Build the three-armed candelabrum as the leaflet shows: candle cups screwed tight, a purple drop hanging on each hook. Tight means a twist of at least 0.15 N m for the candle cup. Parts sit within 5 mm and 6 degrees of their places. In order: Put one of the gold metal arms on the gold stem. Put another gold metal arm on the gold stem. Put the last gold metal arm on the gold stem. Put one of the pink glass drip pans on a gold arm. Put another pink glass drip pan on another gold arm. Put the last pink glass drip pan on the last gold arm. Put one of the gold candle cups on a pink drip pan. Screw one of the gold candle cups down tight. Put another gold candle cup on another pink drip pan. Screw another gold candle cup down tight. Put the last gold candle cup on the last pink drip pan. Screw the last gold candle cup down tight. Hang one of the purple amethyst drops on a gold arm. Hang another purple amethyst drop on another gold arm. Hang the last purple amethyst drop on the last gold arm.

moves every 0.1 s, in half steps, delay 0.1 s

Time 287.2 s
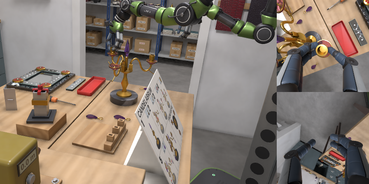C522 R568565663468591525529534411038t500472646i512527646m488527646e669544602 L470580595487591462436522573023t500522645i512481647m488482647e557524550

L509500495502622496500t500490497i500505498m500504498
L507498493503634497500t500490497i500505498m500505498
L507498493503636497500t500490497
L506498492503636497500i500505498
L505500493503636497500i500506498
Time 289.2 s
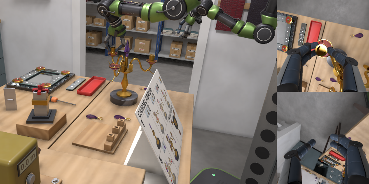C522 R568565663468591525529534411038t500472646i512527646m488527646e669544602 L470580594483593532598517502022t500519645i512480647m488480646e543518541

L507496505498378504500
L508496506500366503500
L507496507500364503500
L504498507500362503500t500501500
L501498507498362504500
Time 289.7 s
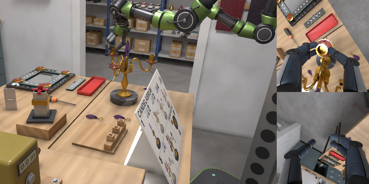C522 R568565663468591525529535411038t500472646i512527646m488527646e669544602 L470580594464593505562520576027t500522645i512477647m488478646e558529539

L501498507498362504500t500502500m500499500
L498498507500362506500
L497498505500364506500
L496498504498364507500i500499500
L496496504497370505500
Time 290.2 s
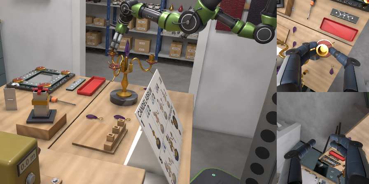C522 R568565663468591525529534411038t500472646i512527646m488527646e669544602 L470580595476592470469522593030t500524645i512477647m488477646e559527547

L497496503498406504500
hold
hold
hold
hold
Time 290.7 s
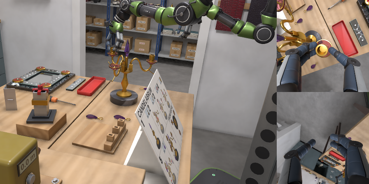C522 R568565663468591525529534411038t500472646i512527646m488527646e669544602 L469580595492592461428522566030t500524645i512476647m488477646e556522552

hold
hold
Lt500497500i500504500m500503500
L501498499500502500500i500505500m500504500
L503498497500508500500t500496500i500505500m500504500
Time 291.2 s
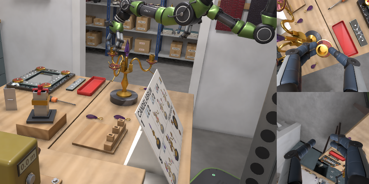C522 R568565663468591525529534411038t500472646i512527646m488527646e669544602 L469580595492592461428522566026t500522645i512479647m488479646e556522552

L503498497500520500500t500496500i500505500m500504500
L506498497500556500500t500501500i500501500m500499500
L507498496501594499500t500497499i500503499m500502499
L509500495503622497500t500494498i500505498m500504499
L509498495503632497500t500491497i500507497m500506498
